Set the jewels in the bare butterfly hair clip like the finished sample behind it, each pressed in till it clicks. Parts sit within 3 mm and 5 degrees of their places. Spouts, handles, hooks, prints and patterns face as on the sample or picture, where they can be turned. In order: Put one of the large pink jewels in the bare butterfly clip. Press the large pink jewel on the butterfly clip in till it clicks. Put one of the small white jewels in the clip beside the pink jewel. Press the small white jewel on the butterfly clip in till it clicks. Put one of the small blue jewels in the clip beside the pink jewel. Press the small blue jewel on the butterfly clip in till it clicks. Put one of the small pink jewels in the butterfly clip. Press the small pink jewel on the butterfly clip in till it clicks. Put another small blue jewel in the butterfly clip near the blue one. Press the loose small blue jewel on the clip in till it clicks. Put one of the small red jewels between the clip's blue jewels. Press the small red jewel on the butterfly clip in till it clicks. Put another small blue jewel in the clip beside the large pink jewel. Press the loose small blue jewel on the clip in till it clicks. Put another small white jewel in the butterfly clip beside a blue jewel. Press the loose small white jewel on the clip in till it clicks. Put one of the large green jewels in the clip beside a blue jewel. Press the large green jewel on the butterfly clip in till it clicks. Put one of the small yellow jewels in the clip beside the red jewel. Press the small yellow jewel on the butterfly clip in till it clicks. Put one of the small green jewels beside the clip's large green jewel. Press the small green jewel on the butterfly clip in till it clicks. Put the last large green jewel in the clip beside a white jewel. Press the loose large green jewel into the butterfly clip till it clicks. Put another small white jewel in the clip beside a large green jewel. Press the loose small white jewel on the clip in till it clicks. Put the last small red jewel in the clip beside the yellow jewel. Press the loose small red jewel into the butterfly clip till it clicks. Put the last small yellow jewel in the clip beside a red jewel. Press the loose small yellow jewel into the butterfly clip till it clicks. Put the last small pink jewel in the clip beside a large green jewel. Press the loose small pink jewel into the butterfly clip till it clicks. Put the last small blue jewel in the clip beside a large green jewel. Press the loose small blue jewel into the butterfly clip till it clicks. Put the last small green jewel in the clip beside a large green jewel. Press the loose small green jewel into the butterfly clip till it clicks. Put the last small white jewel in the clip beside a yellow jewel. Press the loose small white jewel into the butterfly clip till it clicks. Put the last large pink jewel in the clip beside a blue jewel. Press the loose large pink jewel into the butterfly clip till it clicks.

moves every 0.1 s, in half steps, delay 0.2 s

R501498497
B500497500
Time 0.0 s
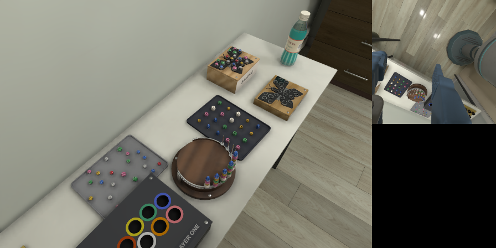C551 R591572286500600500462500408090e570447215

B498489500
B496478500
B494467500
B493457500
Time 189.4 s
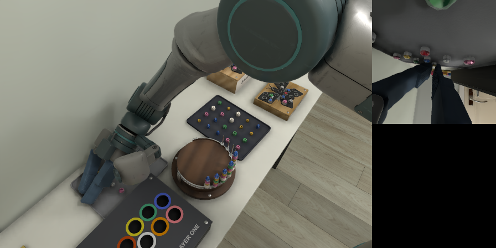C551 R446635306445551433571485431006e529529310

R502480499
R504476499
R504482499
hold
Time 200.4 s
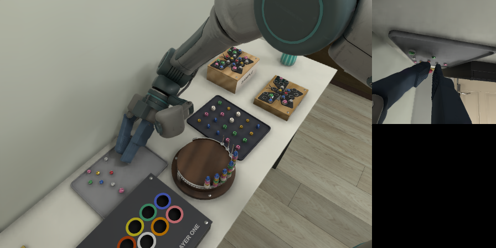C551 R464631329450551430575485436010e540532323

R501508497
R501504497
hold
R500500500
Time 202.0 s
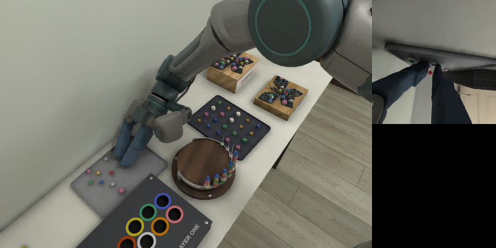C551 R463635329450550429576486436013e540536324

hold
R501498497502500499497
hold
hold
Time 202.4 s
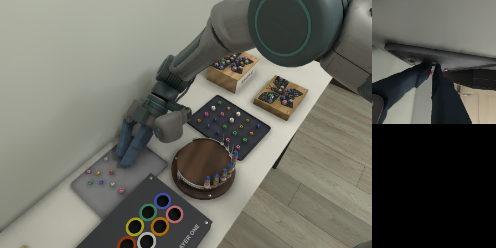C551 R463635329450550429576486436007e540536324

R501494497
R502488499
R503480501
R503474501
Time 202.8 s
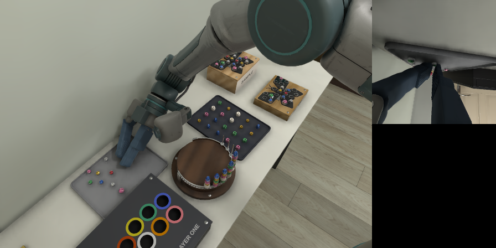C551 R463635329451551429576485436006e540535323

R503480501
R502490499
hold
hold
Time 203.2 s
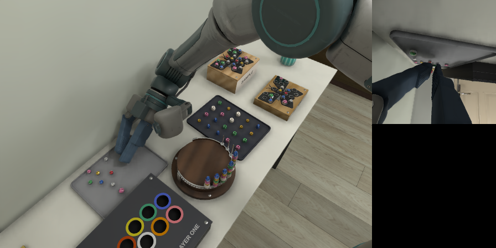C551 R463632329451551430576486436006e540532323

R512482504500502500500
R528466513500504500500
R552452528500510500500
R570454540500514500500
R585464549500516500500
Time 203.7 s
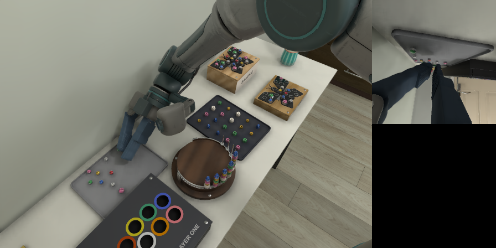C551 R466629331450551430575485435006e542529324

R590478553500516500500
R590490553500518500500
R590496553500518500500
R592498551500518500500
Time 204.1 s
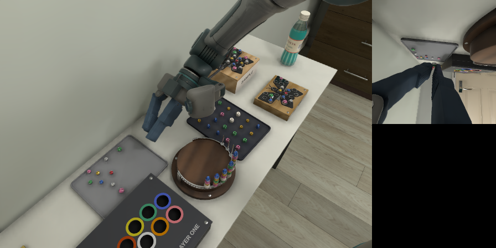C551 R482622341442551436567486427006e554518328

R592498551500516500500
R592496551500516500500
R592496551502518499500
R592498551502518499500
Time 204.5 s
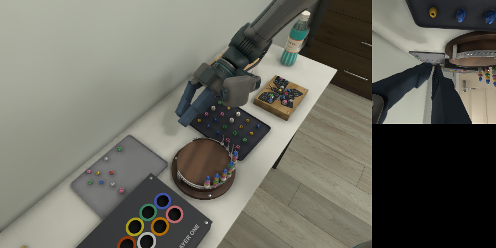C551 R501622352434550445557486419006e568515334

R590498553499518498500
R590498553499518498500
R590498553500518500500
R592498551500516500500
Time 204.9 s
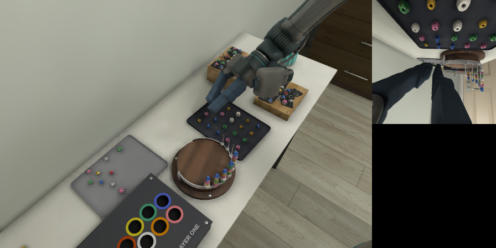C551 R520622363427550454546486412006e582513338

R592498551500516500500
R590500553502518499500
R587502550502518499500
R577506543500514500500
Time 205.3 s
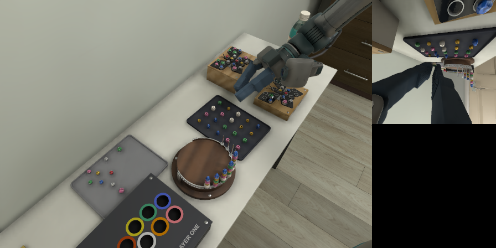C551 R539622375422550463535485407006e596514340

R561508534500512500500
R542508523500508500500
R526504514502506499500
R512500504
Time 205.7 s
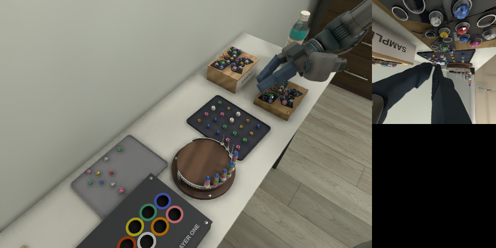C551 R554623384418550471525485404006e607517342

hold
hold
hold
R502506499
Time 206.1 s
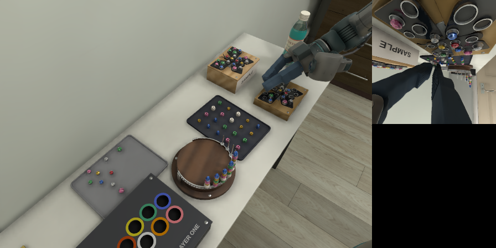C551 R558624386418551474521486403006e609518342

R502516499
R501520497
R501514497
R501508497
R502504499
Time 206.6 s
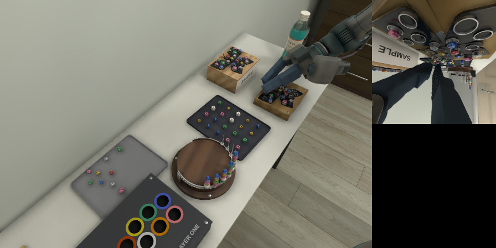C551 R558627386418551474522486403006e609520343

hold
hold
hold
R501498497500500500504
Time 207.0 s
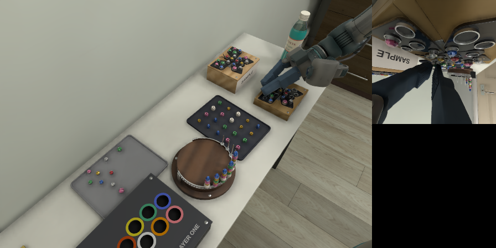C551 R558629386418551474522486403006e609522344

hold
hold
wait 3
R501488497508500502500
R503480498518500505500
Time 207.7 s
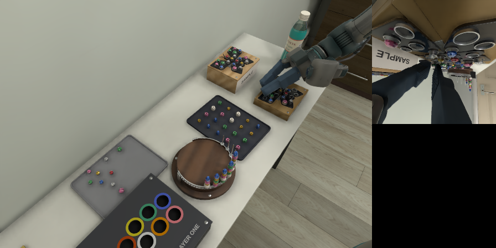C551 R558629386418551474522486403010e609522344

R509480506522500504500
R514488514519500504500
R509494513511500502500
R503500505
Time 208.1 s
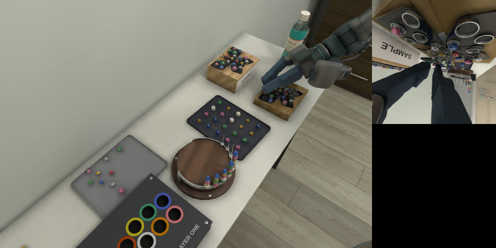C551 R559627387417551478522494403010e610518342

R499506498
R501510497
R499512496
R498516497
